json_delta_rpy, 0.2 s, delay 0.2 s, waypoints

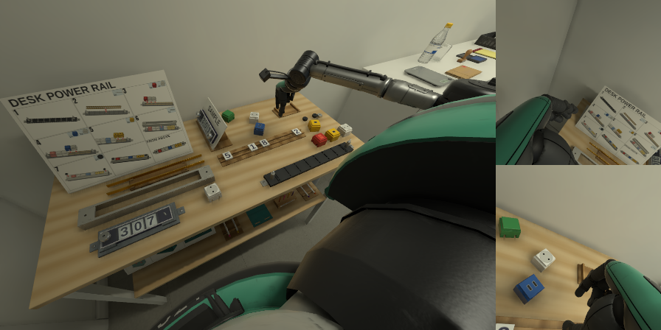R 505 -492 139, -1 0 -100, 87 -49 -1, 22, tips 15 21 124, 15 72 125, 6 44 74, -10 40 66, -21 39 59. L 382 328 486, 34 -75 -57, -79 -55 25, 96, tips 15 12 123, 21 -106 124, 4 -106 125, -13 -107 122, -28 -104 102. Base. Head -34 49. Camera 82 -44 537, 51 -37 -78, -57 -82 2

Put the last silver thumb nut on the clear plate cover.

{"right": {"position": {"x": 11.5, "y": -101.0, "z": -19.2}, "rotation": {"roll": -0.6, "pitch": -0.2, "yaw": -6.7}, "thumb": {"thumb_x": 0.2, "thumb_y": 0.4, "thumb_z": 0.0}, "index": {"index_x": -0.4, "index_y": 0.4, "index_z": 0.0}, "middle": {"middle_x": -0.1, "middle_y": 0.1, "middle_z": -0.7}, "ring": {"ring_x": -0.1, "ring_y": -0.7, "ring_z": 0.0}, "little": {"little_x": 0.5, "little_y": -0.1, "little_z": -0.5}}, "left": {"rotation": {"roll": 0.1, "pitch": -0.1, "yaw": 0.0}}, "base": {"forward": 0.1, "left": 0.3, "turn_left": 0.0}, "head": {"pan": 0.5, "tilt": -0.6}}
